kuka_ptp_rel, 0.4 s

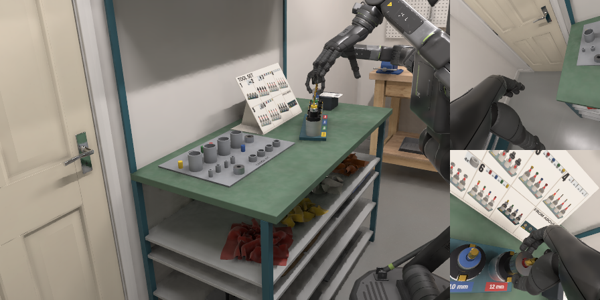R joints 127 98 -120 90 -107 67 -156, 372 -636 157, -9 5 -99, 87 -49 -10, 43, tips 15 17 124, 24 76 126, 6 76 125, -10 40 66, -21 39 59. L joints 125 60 -80 111 86 -105 61, 406 290 423, 0 0 -100, -97 -25 0, 96, tips 15 12 123, 21 -106 124, 4 -106 125, -13 -107 122, -28 -104 102. Torso joints 338. Base. Camera 572 1453 668, 12 -92 -37, -99 -11 -5

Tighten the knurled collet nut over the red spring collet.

R: GRIP(23.4)
R: SET_thumb({thumb_x 0.1, thumb_y 0.8, thumb_z 0.2})
R: SET_index({index_x 0.0, index_y -6.2, index_z 0.0})
R: SET_middle({middle_x 0.0, middle_y -2.5, middle_z 0.3})
